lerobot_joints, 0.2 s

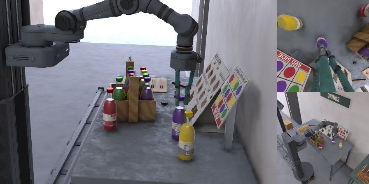R joints 7 9 63 54 -21 75 54, 690 -152 158, -1 1 -100, -100 1 1, 29. Torso joints 821. Base. Camera 660 -1590 660, -9 95 -31, 99 11 3
{"j1.pos": 6.9, "j2.pos": 8.8, "j3.pos": 63.1, "j4.pos": 54.1, "j5.pos": -20.6, "j6.pos": 74.6, "j7.pos": 53.9, "grip.pos": 23, "t1.pos": 821.1, "forward.pos": 0.0, "left.pos": 0.0, "turn_left.pos": 0.0}

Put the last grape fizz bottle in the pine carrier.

{"j1.pos": 6.9, "j2.pos": 8.8, "j3.pos": 61.2, "j4.pos": 54.8, "j5.pos": -21.1, "j6.pos": 76.0, "j7.pos": 53.5, "grip.pos": 0, "t1.pos": 821.2, "forward.pos": 0.0, "left.pos": 0.1, "turn_left.pos": 0.0}
